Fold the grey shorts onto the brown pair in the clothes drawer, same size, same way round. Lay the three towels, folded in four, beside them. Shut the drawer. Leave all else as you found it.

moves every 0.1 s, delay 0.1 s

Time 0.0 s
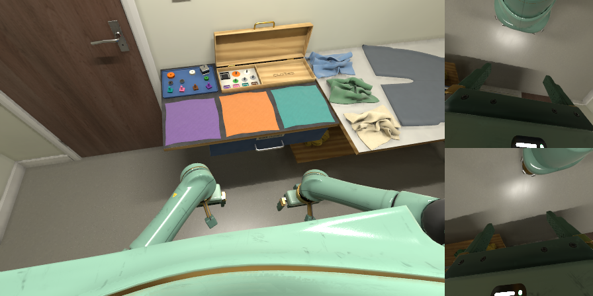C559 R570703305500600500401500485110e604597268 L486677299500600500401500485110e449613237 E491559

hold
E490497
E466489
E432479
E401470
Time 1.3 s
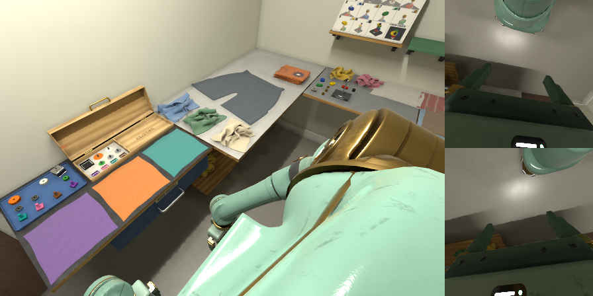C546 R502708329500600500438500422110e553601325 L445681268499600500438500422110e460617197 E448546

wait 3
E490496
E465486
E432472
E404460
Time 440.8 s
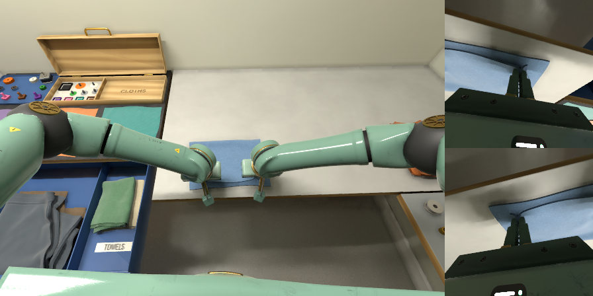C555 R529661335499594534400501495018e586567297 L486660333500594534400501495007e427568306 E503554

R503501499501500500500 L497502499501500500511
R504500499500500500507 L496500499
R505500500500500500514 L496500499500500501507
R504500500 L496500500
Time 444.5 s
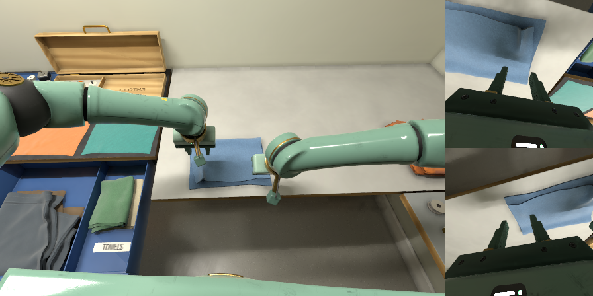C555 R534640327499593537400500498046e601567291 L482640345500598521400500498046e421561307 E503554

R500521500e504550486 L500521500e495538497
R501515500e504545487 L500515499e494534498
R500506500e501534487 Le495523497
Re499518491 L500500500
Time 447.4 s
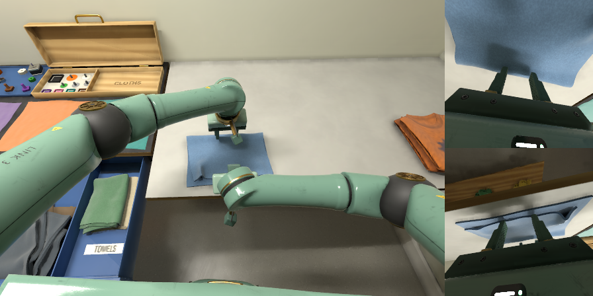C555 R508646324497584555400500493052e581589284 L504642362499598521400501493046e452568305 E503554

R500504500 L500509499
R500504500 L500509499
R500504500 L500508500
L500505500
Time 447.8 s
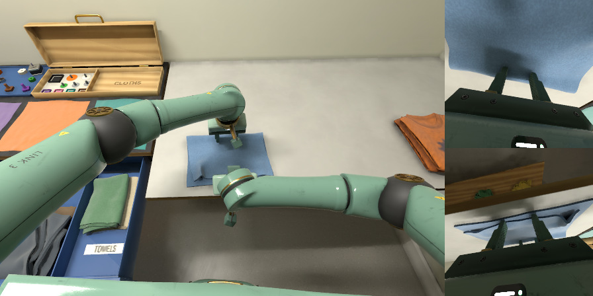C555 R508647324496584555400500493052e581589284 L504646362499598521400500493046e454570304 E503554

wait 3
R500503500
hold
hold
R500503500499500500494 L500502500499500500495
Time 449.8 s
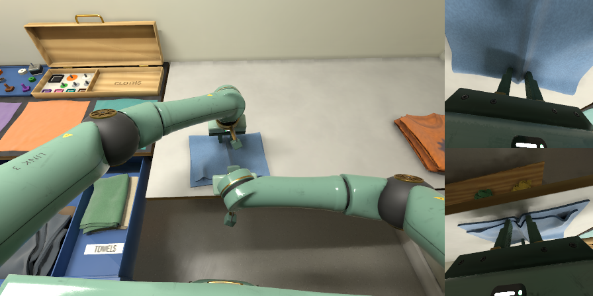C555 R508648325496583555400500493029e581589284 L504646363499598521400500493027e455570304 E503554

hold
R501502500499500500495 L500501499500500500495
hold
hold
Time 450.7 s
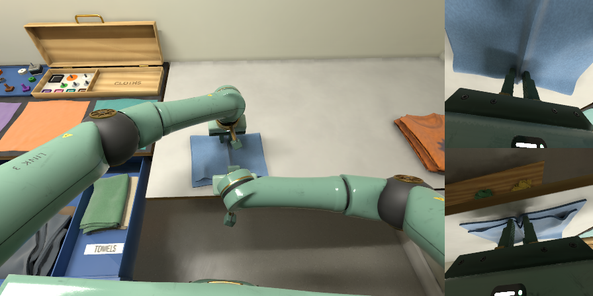C555 R508647325497583555400500494019e581590284 L504646363499598521400500493018e455570304 E503554

R500502500499500500494 L500501500500500500495
hold
hold
hold
R501502500500500500495 L500501499500500500496
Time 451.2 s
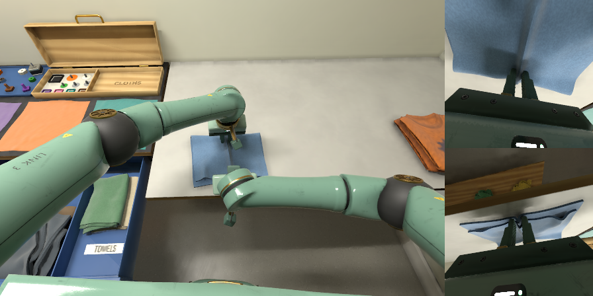C555 R508647325496584555400500494014e581589284 L504646363499598521400500493013e455570304 E503554

hold
hold
hold
R501502500499500499495 L500501500499500500495
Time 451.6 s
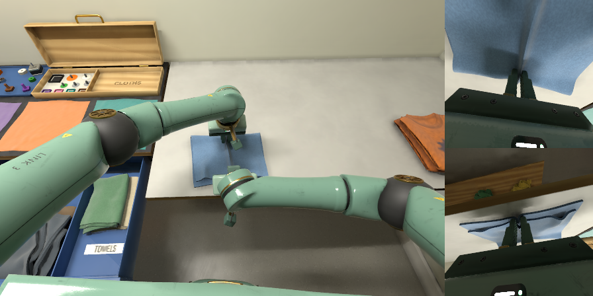C555 R508647324496583555400500494009e581590284 L504646362499598521400500493008e455570304 E503554

R501502500499500499495
L500501500500500500500
R500502500500500500500
hold
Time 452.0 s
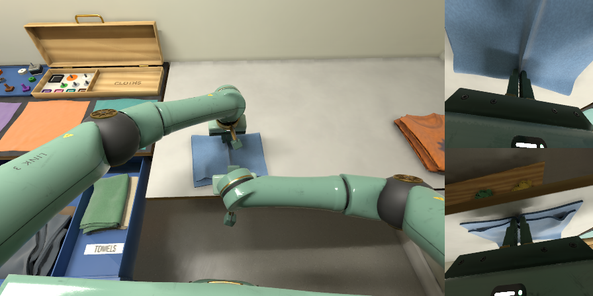C555 R508647325497584555400501493007e581589284 L504646362499598521400500493004e455570304 E503554

hold
R501496500 L500495500
R501490500 L500489500
R500486500 L499486500
R499485499e502494504 L500485499
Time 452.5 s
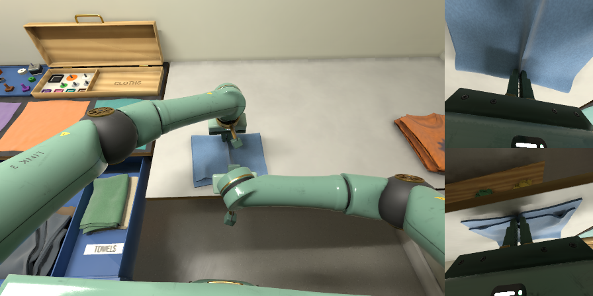C555 R508645324497584555400501493007e581589284 L504644362499598521400500493004e453569305 E503554

R500485499 L500485499
R500486500 L500485500
R500485500 L500485500
R500486500 L500486500
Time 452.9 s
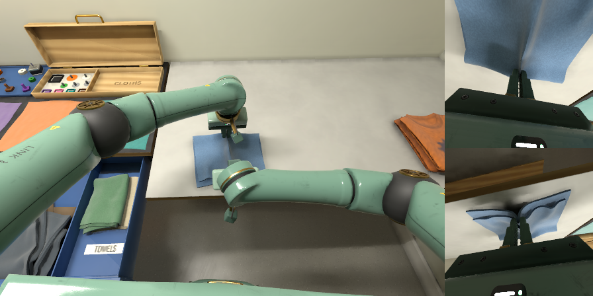C555 R508639324497584555400501493007e582587286 L504637362499598521400500493004e450566306 E503554

R500492500 L499492500
R499497499 L500497499
hold
hold
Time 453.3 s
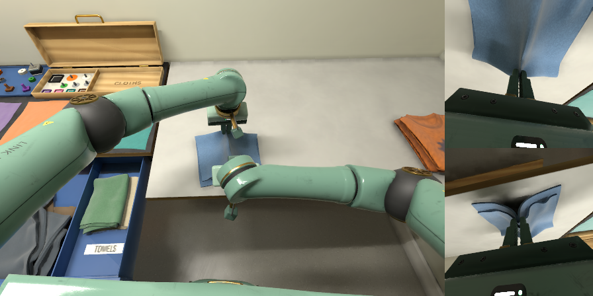C555 R508636324497584554400501493007e582587286 L504634362499598521400500493004e450565307 E503554

R499489500499500502500 L499489500500500502500
R498479499499500504500 L498479500500500504500e501485505
R496475499498499505500 L496475500499500505500
R494477499498499505500e502490507 L494477499499500505500
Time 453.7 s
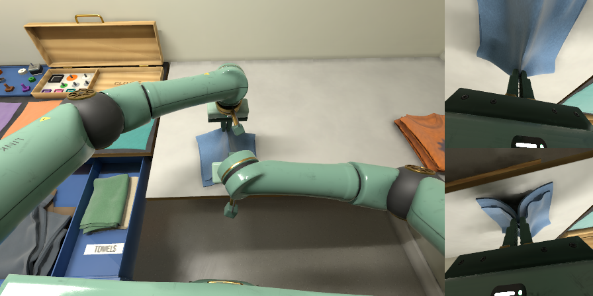C555 R508630324494584553400497493007e583585287 L504629362495598521400496493004e450560308 E503554

R491478499498500505500 L491478499499500505500
R488479499498500505500 L488479499499500505500
R486480499499500505500 L486480499499499505500
R484481498499499504500 L484482499499499505500
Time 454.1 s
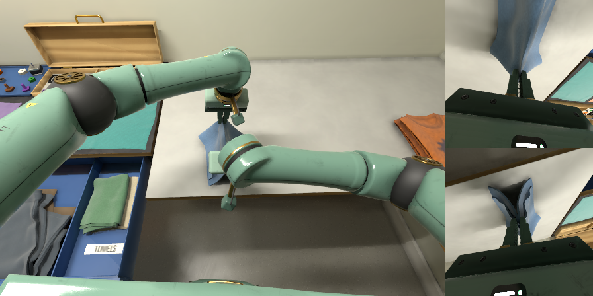C555 R503620324486585551401488493007e582581290 L499618362487597519401489492004e447555310 E503554

R481482498498499504500 L482483499499500505500
R479483498498500505500 L479484498499500505500
R477485498498500505500 L477485498499500505500
R475486497499499505500 L475486498498500505500
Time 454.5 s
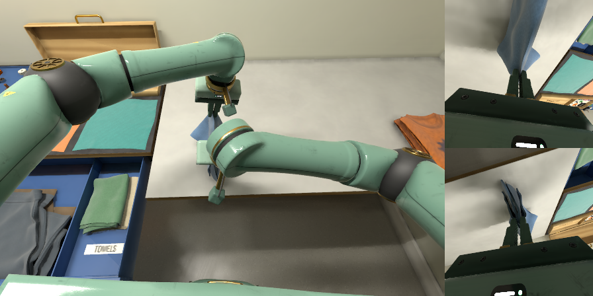C555 R495613323481585549402483493007e575580293 L491612361482597519402483492004e441551311 E503554

R472487497499499505500 L473488498498499505500
R469488497498500505500 L470489498499499505500
R468489497498500505500 L468490498499500505500
R466490497499499505500 L465491498499500505500
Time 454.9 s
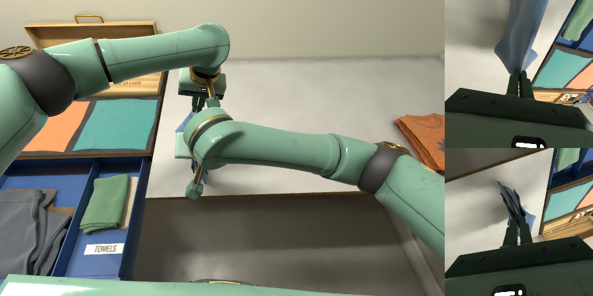C555 R481607322475585546403475493007e565579295 L477607361474595517403475492004e432547311 E503554

R463491497499499505500 L463493497499500505500
R461493497499499505500 L461494497499499505500
R458494496498500506500 L458495497499499505500
R460495496498500505500e469494499 L460496497499500505500
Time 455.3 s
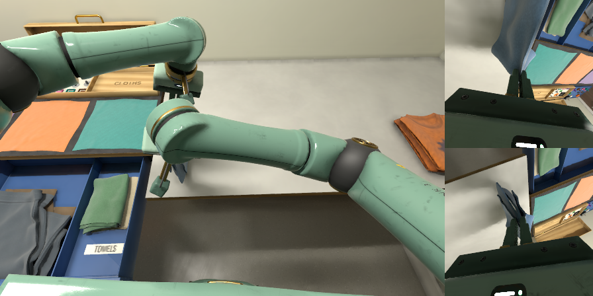C555 R466605322470584544405470492007e551577295 L463604360469594515405470492004e420544309 E503554

R474497497 L474498498
R491498498500499502500
L501499500
hold
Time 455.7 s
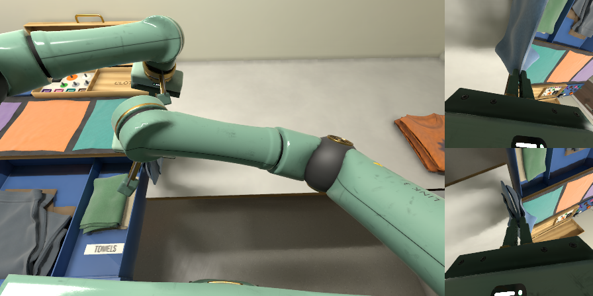C555 R457603321466584543406466493006e546576295 L454603359466593515406467493004e416544308 E503554

L500499500500500501500
hold
hold
R500500499
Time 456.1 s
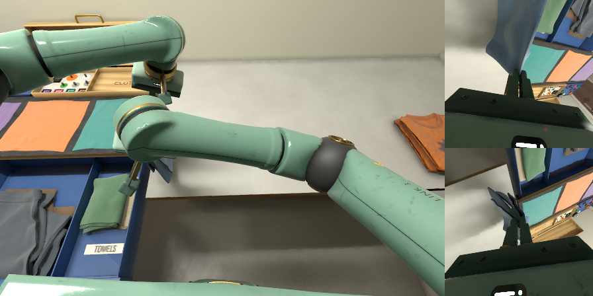C555 R457603321466584543406466492006e546576295 L454603359465593514406466493004e416544308 E503554

hold
hold
hold
hold
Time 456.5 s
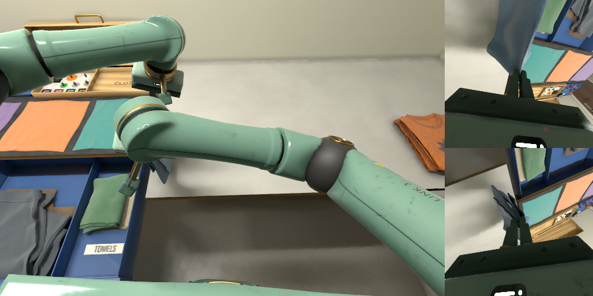C555 R457604321466584543406466492006e546576295 L454603359465593514406466493004e416544308 E503554

hold
hold
hold
hold
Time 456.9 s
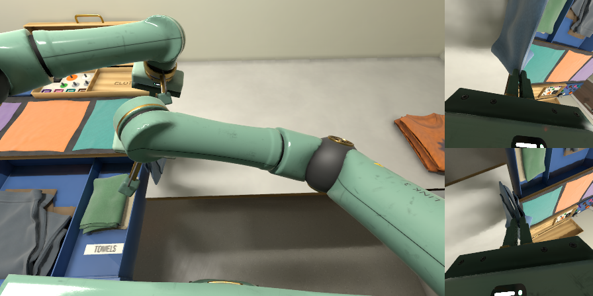C555 R457604321466584543406466492006e546576295 L454603359465593514406466493004e416544308 E503554

hold
hold
hold
hold
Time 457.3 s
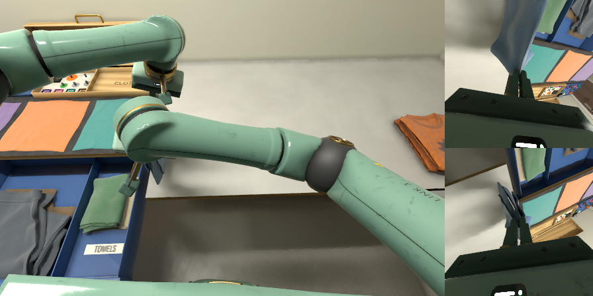C555 R457604321466584543406466492006e546576295 L454603359465593514406466493004e416544308 E503554

hold
hold
hold
hold
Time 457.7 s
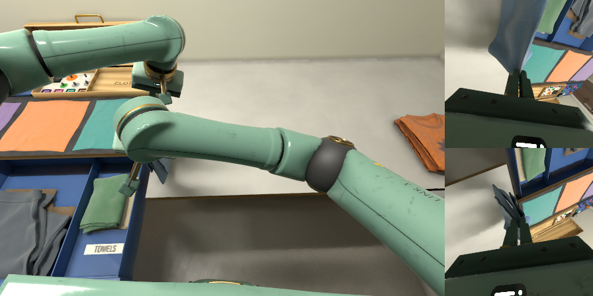C555 R457604321466584543406466492006e546576295 L454603359465593514406466493004e416544308 E503554

hold
hold
hold
hold
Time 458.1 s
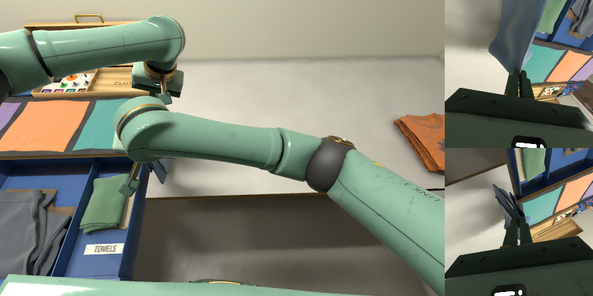C555 R457604321466584543406466492006e546576295 L454603359465593514406466493004e416544308 E503554

hold
hold
hold
hold
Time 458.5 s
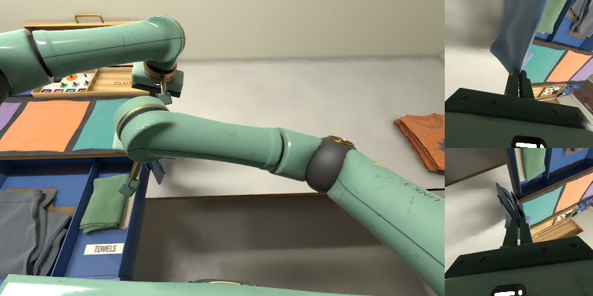C555 R457604321466584543406466492006e546576295 L454603359465593514406466493004e416544308 E503554

hold
hold
hold
hold
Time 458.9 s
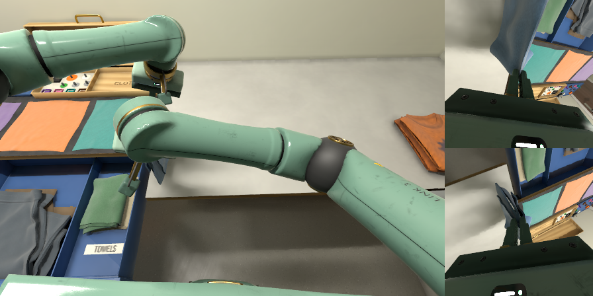C555 R457604321466584543406466492006e546576295 L454603359465593514406466493004e416544308 E503554

hold
hold
hold
B494502500
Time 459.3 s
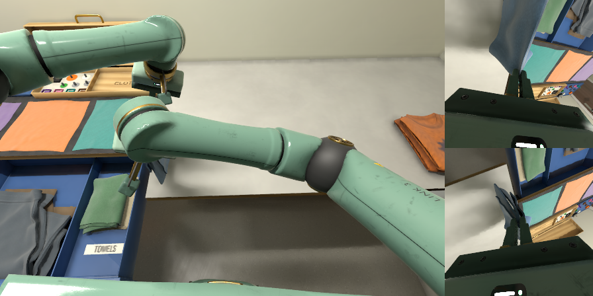C555 R457604321466584543406466492006e546576295 L454603359465593514406466493004e416544308 E503554

B483507500
B472512500
B463516500
L499499498501500500500 B460517500
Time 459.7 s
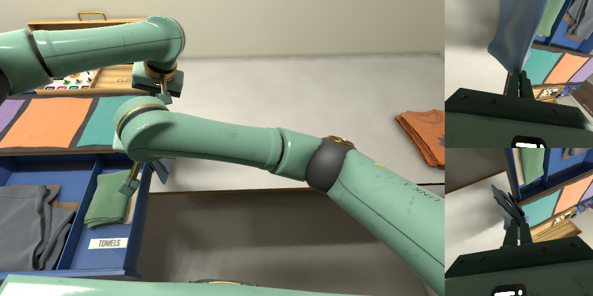C555 R457604320466584542406466492006e545576292 L454603359465593514406466493004e415544305 E503554

L500500499 B463516499
B470513499
B482508500
B493504500
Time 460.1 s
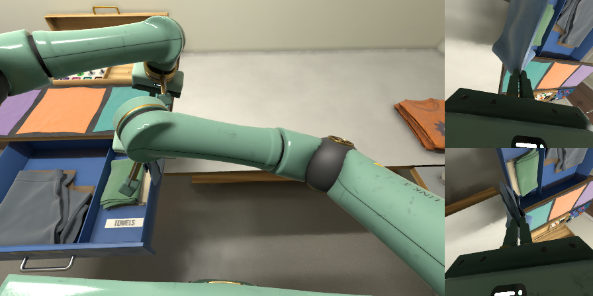C555 R457603321466584543406466492006e546576296 L454603359465593515406466492004e416544309 E503554

B498506500
B499512499
B499518498
L497499499 B498524498
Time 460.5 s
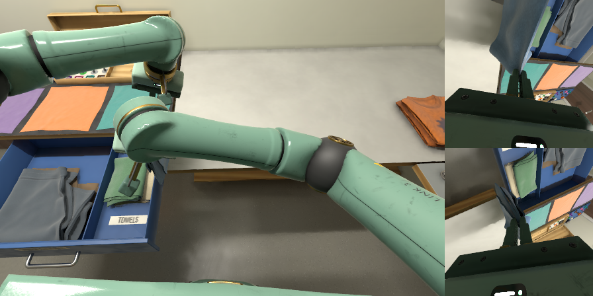C555 R457604320466584543406466492006e544576294 L454603359465593515406466492004e414544308 E503554

B497531497
B497536496
B497541496
B496546496
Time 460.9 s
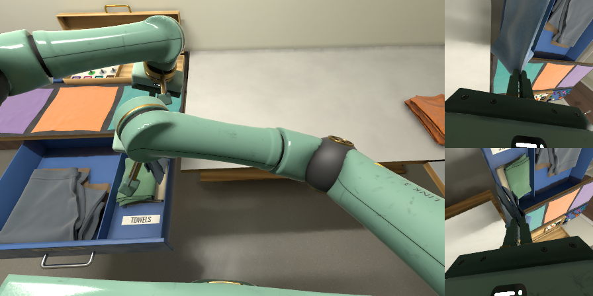C555 R457603321466584543406466492006e543576294 L454603359465593515406466492004e413544308 E503554

B495549495
B495550495
B495552495
B495553495
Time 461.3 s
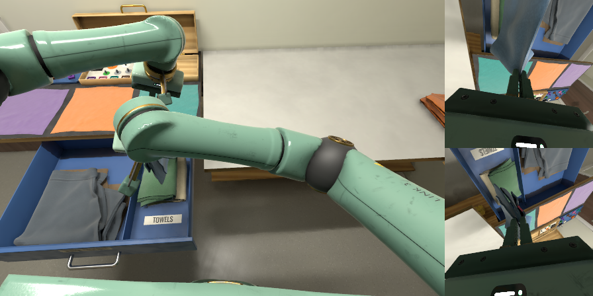C555 R457603321466584543406466492006e546576295 L454603359465593515406466492004e416544308 E503554

B495552495
B496551495
B496549495
B496545496
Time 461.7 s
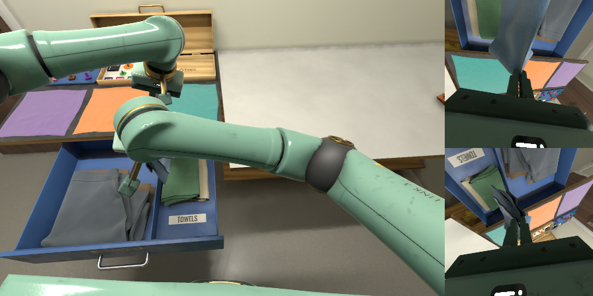C555 R457604321466584543406466492006e544576294 L454603359465593515406466492004e414544308 E503554

B496542496
B496537496
B497532497
B498526498
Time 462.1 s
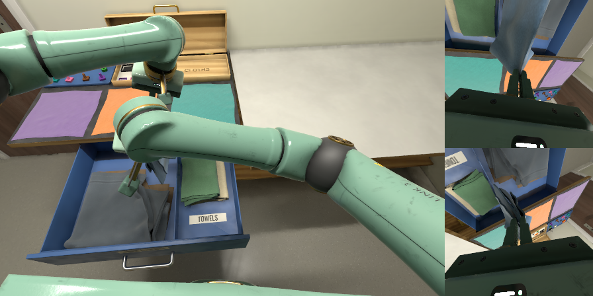C555 R457604321466584543406466492006e545576295 L454603359465593515406466492004e415544308 E503554

B498519498
B498512499
B499506500
hold
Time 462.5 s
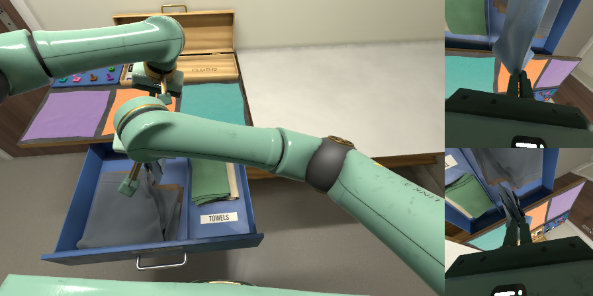C555 R457604321466584543406466492006e546576295 L454603359465593515406466492004e416544308 E503554

hold
hold
hold
hold
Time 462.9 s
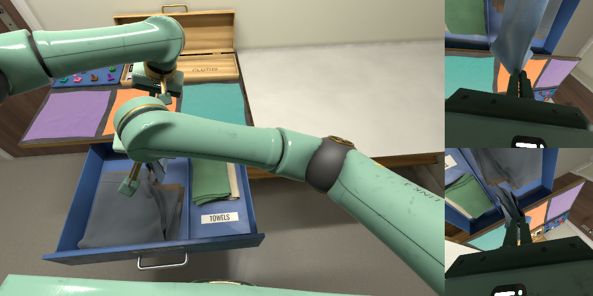C555 R457604321466584543406466492006e546576294 L454603359465593515406466492004e416544308 E503554

E504502
E518512
E533522
E537525
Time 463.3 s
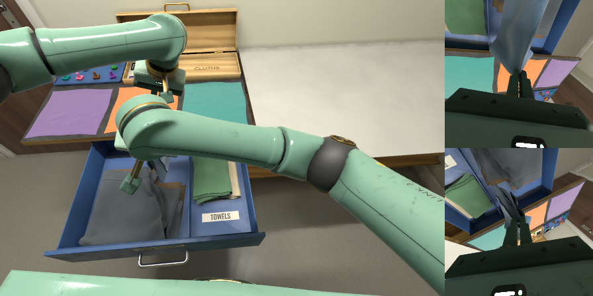C556 R461603323468584544406466496006e548575293 L459603361466593516406466496004e419543311 E505556

hold
hold
hold
hold
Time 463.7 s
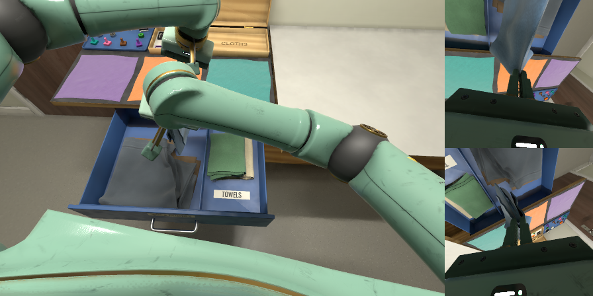C561 R471602328473584547406466506006e555574289 L474602366468593520406466506004e428542321 E511560

hold
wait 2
R500501500 L500501499
R500507500e497515497 L500507500e500503502
R500515499e495530494 L500516500e500509504
